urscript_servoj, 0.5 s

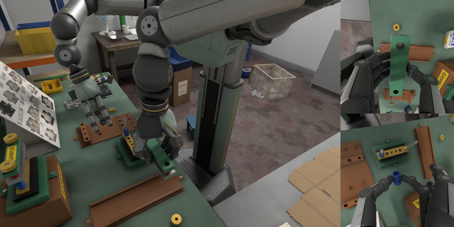R joints 96 27 -100 90 -64 23 89, 543 -24 166, -14 39 -91, 40 86 31, 14, tips 0 -17 145, 23 78 145, 0 14 146, -23 79 145. L joints 125 40 -130 105 -68 20 -43, 529 268 203, 0 1 -100, 98 -21 0, 25, tips 0 22 145, 23 -21 146, 0 -21 146, -23 -21 145. Torso joints 742. Base. Camera 750 564 600, -54 -61 -58, -75 66 0
servoj([1.6815, 0.4699, -1.7530, 1.5624, -1.1224, 0.4022, 1.5595]) # right
rq_move(227) # right
set_thumb([0.000, -0.017, 0.145]) # right
set_index([0.023, 0.078, 0.145]) # right
set_middle([0.000, 0.014, 0.146]) # right
set_ring([-0.023, 0.079, 0.145]) # right
servoj([2.1733, 0.7031, -2.2675, 1.8354, -1.1926, 0.3544, -0.7423]) # left
rq_move(204) # left
set_thumb([0.000, 0.022, 0.145]) # left
set_index([0.023, -0.021, 0.146]) # left
set_middle([0.000, -0.021, 0.146]) # left
set_ring([-0.023, -0.021, 0.145]) # left
set_torso([0.742])
set_base([0.000, 0.000, 0.0000])

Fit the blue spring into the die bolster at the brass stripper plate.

servoj([1.4412, 0.3701, -1.6028, 1.1900, -1.1618, 0.9183, 1.7459]) # right
rq_move(255) # right
set_thumb([0.000, -0.007, 0.142]) # right
set_middle([0.000, 0.000, 0.141]) # right
set_ring([-0.023, 0.077, 0.145]) # right
servoj([2.1787, 0.7047, -2.2659, 1.8386, -1.1965, 0.3575, -0.7417]) # left
rq_move(233) # left
set_thumb([0.000, -0.014, 0.125]) # left
set_index([0.023, 0.000, 0.137]) # left
set_middle([0.000, 0.001, 0.137]) # left
set_ring([-0.023, 0.002, 0.135]) # left
set_base([0.000, 0.000, -0.0003])
